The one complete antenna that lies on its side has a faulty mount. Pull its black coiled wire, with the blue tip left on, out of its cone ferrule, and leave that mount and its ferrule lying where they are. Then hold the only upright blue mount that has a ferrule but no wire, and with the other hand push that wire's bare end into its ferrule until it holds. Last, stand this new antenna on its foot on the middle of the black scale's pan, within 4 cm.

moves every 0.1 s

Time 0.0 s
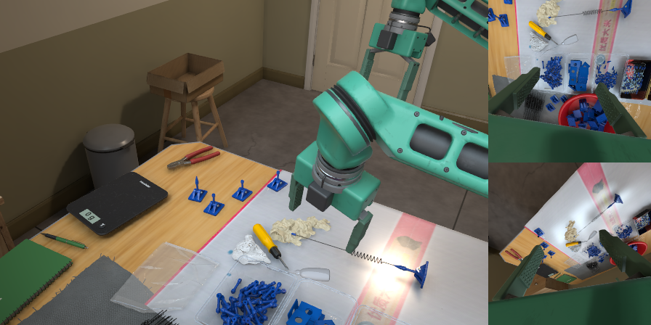C534 R577604476481596480554493416104e665574442 L532618382499596527573519434104e620572331

hold
B500499502
B501495506
B501490513
B502485520
B503481527
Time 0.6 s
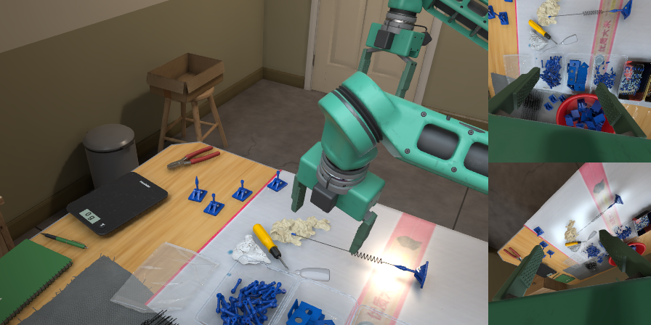C534 R576604477481596479557493418104e665574446 L534618381499596527575519437104e623571334

B504477533
B505472540
B506467545
B507463551
B507459557
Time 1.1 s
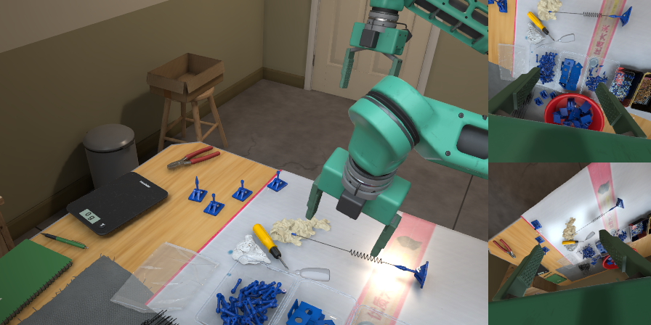C534 R568604479485596476569493428104e660574462 L540618378494596527584519449104e636572345

B508456562
B509453566
B510450571
B511447574
B511445578
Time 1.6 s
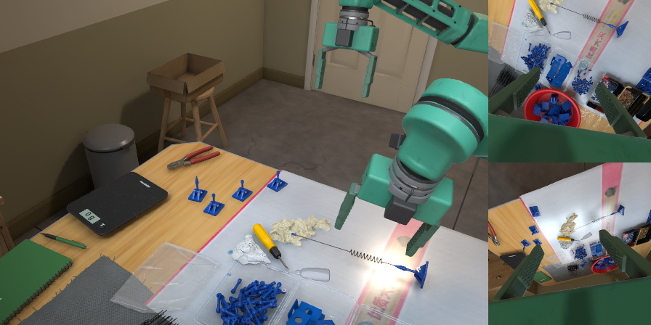C534 R556604480490596474583493444104e649574486 L551618375489596525593519468104e654571367

B512442581
B512440584
B513440585
B513439586
B514438588
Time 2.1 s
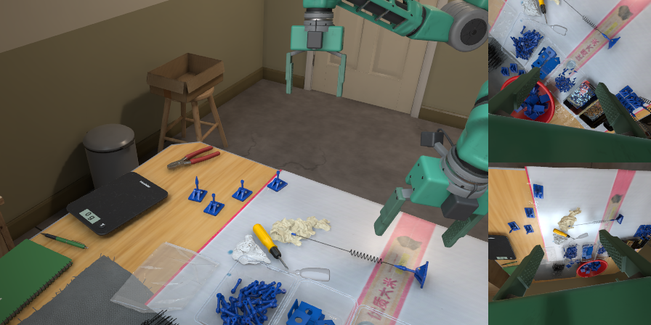C534 R538604477500596472597493475104e626574511 L568618376481596520598519500104e667572399

B513437588
B513438588
B513438588
B513439586
B513440585
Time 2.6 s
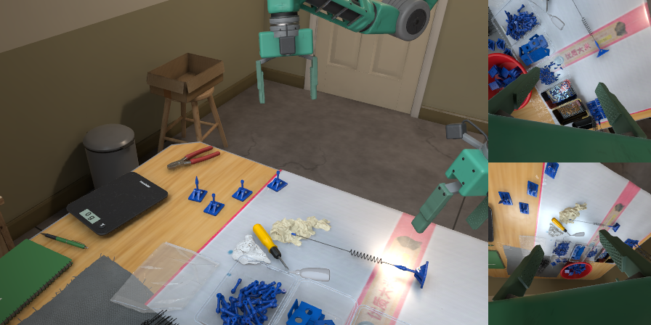C534 R523604469508596473600493507104e596574529 L583618383476596513593519531104e670572435

B513441583
B512443580
B511446575
B510449573
B509452568
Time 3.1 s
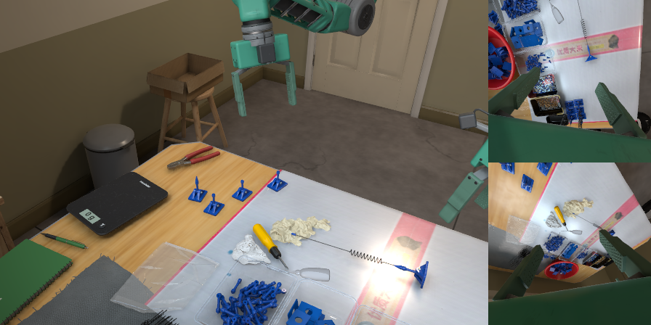C534 R513604458515596476594493532104e565574536 L594618391473596506582519555104e663572467

B508455563
B508458558
B507462553
B506466548
B505470543
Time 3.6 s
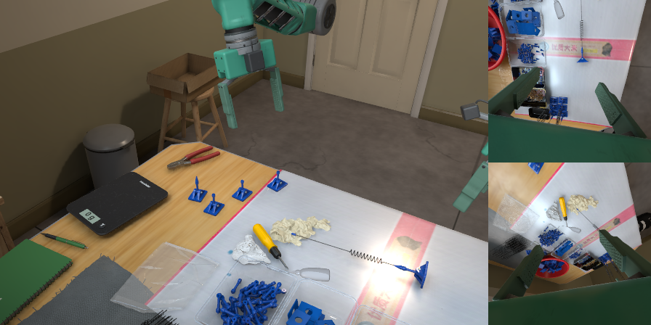C534 R506604447520596481584493553104e542574535 L600618401472596500567519572104e652572488

B504474536
B504478530
B503483523
B502488517
B501493510
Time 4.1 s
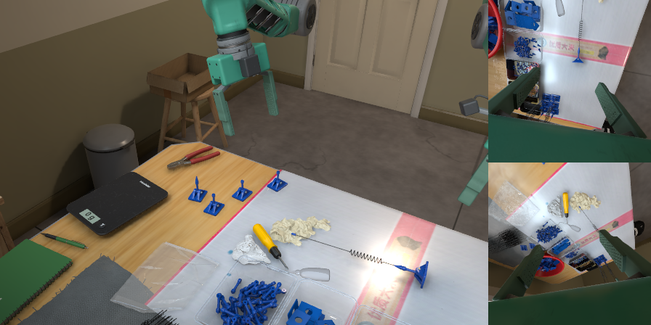C534 R504604442522596483578493562104e531574533 L603618405473596497559519579104e645572498

hold
hold
hold
hold
hold
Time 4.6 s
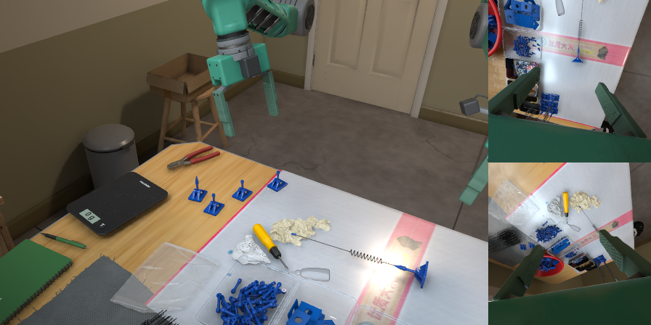C534 R504604442522596483578493562104e530574533 L603618406473596497558519579104e644572498

R492511499500503504460 L499502500501500501460
R483524499501506509460 L498504501502500502460
R474538499502508514460 L497506502503499502460
R468544498501510517500 L496507502503499502500
R464548497500511519460 L495508502503499503500
